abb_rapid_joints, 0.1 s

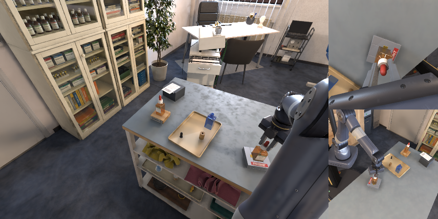R joints 32 32 83 0 66 28, 445 -245 121, -2 1 -100, -87 -50 1, 26. Torso joints 493. Base. Camera 24 158 666, 75 5 -66, 7 -100 0
MoveAbsJ [32.5,32.1,82.6,0.0,66.3,27.6], vmax, fine, tool0;
g_MoveTo 26.0;
Set_torso [492.5];
Set_base [0.0,0.0,0.0];

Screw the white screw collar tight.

MoveAbsJ [32.4,32.0,83.2,0.1,65.5,53.0], vmax, fine, tool0;
g_MoveTo 23.2;
Set_base [0.1,0.1,0.0];
